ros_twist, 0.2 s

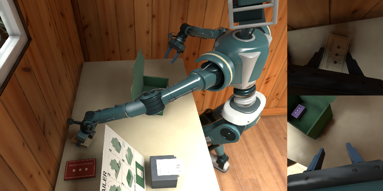R 442 -7 127, 14 55 -82, 97 -26 -1, 60. L 444 718 19, 40 15 -90, 36 -93 0, 60. Base. Camera -298 1058 1023, 49 -54 -69, -75 -66 -2

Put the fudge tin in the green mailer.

right_twist: {linear: {x: 0.000, y: 0.000, z: 0.000}, angular: {x: 0.00, y: 0.00, z: 0.00}}
right_gripper: {position: 0.060}
left_twist: {linear: {x: 0.000, y: -0.001, z: 0.025}, angular: {x: 0.00, y: 0.00, z: -0.05}}
left_gripper: {position: 0.050}
cmd_vel: {linear: {x: 0.000, y: 0.000}, angular: {z: 0.00}}
